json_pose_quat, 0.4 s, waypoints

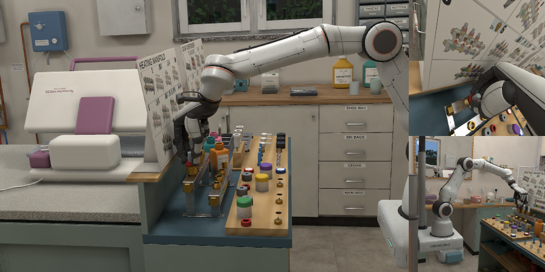R 735 34 1026, 1 0 -100, 67 -74 1, 16, tips 19 44 177, 34 82 178, 8 82 178, -14 61 79, -31 60 72. Base. Camera 450 1349 1435, 17 -95 -25, -98 -17 -5
{"arm": {"position": [0.735, 0.034, 1.026], "rotation": [0.003, 0.933, 0.360, 0.005], "gripper": 0.016, "thumb": [0.019, 0.044, 0.177], "index": [0.034, 0.082, 0.178], "middle": [0.008, 0.082, 0.178], "ring": [-0.014, 0.061, 0.079], "little": [-0.031, 0.060, 0.072]}, "base": [0.000, 0.000, 0.000]}

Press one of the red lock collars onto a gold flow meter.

{"arm": {"position": [0.735, 0.034, 1.033], "rotation": [0.003, 0.930, 0.366, 0.003], "gripper": 0.020, "thumb": [0.020, 0.043, 0.177], "index": [0.034, 0.084, 0.178], "middle": [0.008, 0.084, 0.178], "ring": [-0.015, 0.060, 0.079], "little": [-0.030, 0.059, 0.073]}, "base": [0.000, 0.000, 0.001]}
